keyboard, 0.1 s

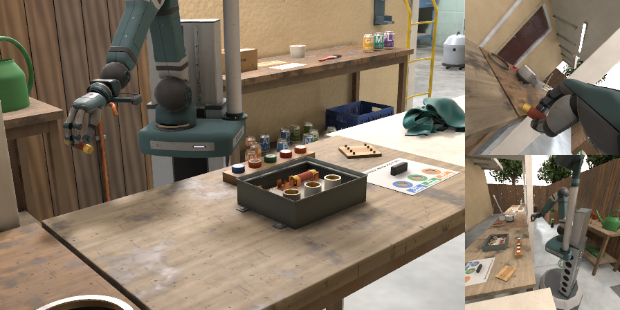R -380 370 1306, -20 87 -46, -30 -50 -81, 16, tips 15 29 124, 20 60 125, 5 60 125. Base. Camera 511, -1 30 95, 100 3 0

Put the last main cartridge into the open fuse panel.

> x15
